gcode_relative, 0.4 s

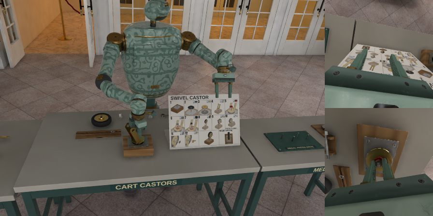R 547 -205 91, -2 -1 -100, 97 23 -2, 18. L 569 260 300, 49 -10 -87, -19 -98 0, 60. Base. Camera 1600 -437 902, -82 28 -50, 29 95 6

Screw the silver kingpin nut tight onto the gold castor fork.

T1 G91 G1 X-0.8 Y0.4 Z0.0 A-0.5 B0.2 C-12.2 S8.5
